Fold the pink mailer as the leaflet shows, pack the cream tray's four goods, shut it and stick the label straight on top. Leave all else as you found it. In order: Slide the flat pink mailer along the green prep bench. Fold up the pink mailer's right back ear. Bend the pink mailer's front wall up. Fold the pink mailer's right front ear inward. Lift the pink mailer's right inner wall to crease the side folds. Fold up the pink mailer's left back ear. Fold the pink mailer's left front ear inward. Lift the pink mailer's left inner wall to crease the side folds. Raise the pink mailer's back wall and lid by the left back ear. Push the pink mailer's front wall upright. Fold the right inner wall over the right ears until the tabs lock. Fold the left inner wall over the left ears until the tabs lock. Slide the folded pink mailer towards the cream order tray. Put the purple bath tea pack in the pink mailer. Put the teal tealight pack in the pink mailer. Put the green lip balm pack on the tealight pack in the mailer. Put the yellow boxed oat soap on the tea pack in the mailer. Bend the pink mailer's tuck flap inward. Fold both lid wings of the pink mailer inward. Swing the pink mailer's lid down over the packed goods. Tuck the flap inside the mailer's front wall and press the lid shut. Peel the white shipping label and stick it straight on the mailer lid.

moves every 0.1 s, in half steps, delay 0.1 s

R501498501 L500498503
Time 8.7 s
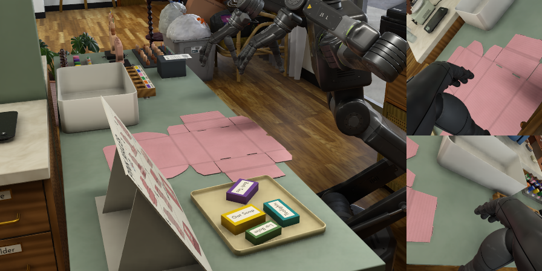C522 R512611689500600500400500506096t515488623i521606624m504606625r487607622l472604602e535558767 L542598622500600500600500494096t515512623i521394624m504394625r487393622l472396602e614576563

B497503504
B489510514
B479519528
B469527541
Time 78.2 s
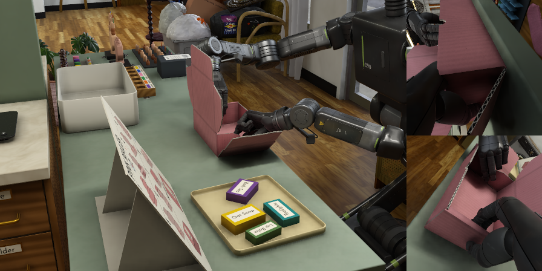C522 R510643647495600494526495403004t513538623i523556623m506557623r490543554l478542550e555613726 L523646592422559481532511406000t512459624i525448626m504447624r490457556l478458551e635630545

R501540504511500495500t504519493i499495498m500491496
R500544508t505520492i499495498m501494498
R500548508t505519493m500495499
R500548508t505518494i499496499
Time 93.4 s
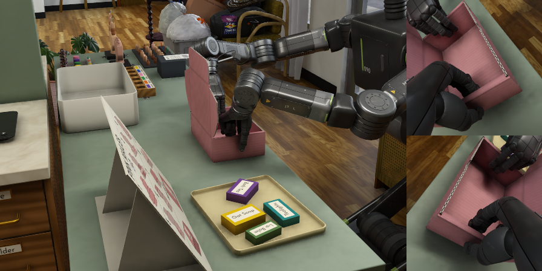C522 R507642634498600505524505403008t515535625i524558626m506559625r490539566l479539559e549610709 L524643580502600494534494406006t513465624i523444625m506443624r490457556l478458551e601608542

Rt501506498 Li499502500l501501501 B524539501
Rr500501501 L504496507500500500500t501497499 B518528501
Lt501496499l500500501 B510515500
Lr500501502
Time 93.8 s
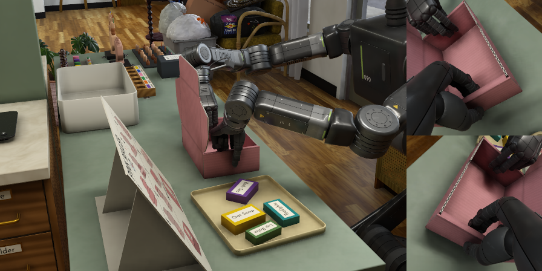C522 R502642612498600506524506403008t516535624i524558626m506558625r490540565l479539559e543610689 L518643558502600495534495406007t514465624i523443625m506443624r490457557l478459553e596608521

R503506509t500506498 Lt501497499
Ll501500501
Lm500501500
Rt499505499 Lr499500502l501501501
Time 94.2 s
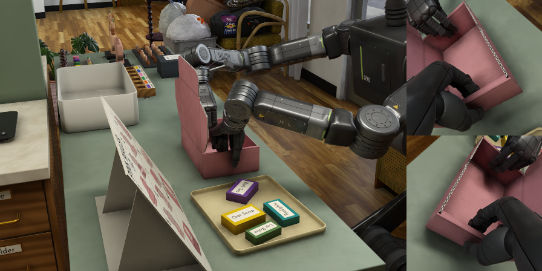C522 R502642613498600505524505403008t516536624i524558626m506559625r490541566l479539559e544610689 L518642559502600495534494406007t514466624i523444625m506443624r490458559l479459554e596608521

Rr499499502 Lm500502499
Lr500500501
hold
hold
R503492500t498500499i500505500m499505500r500500502 L501490504t500498500i500501500m500501500
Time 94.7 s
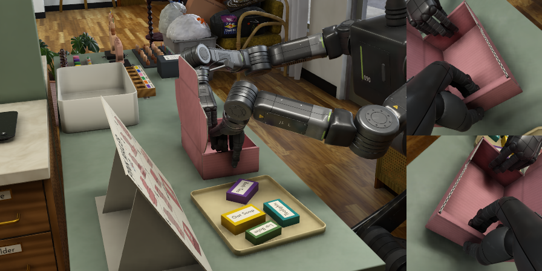C522 R502642613498600505524505403008t516536625i524558626m506559625r489540566l479539559e544610689 L518643558502600495534495406007t514466624i523444625m507443624r490458560l479460554e596608521

R506486500t498495499i500508500m499509500 L501480504500502500500t499500500i500499500m500500501
R507476499t498493499m500509500 L501470504t500501500m500499500
R506466500t500493499m500504500r501500500 L503464503t500501500i500498500m500498500
R504456501t501495500r500500499 L503454503t500502499i500497500m500497499
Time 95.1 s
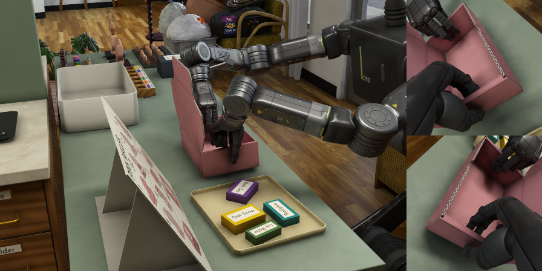C522 R502638612499600505524505403023t514529623i524566626m506568625r490540567l479539559e543608688 L518638559502600495533495406010t513467624i523443625m507442625r490458560l479460554e595606521

R503452503m500499500 L503448503t500503500i500497500m500497500
R501450501t501499501 L501448501t501508500i500490500m500491500r500500502l500500502
R501450501497502500500 L503456500500498500500t501513500i500485500m500486500r500502503l500500503
R500452506490512501500 L507470490500486503500t501517500i500482500m500482500r500501505
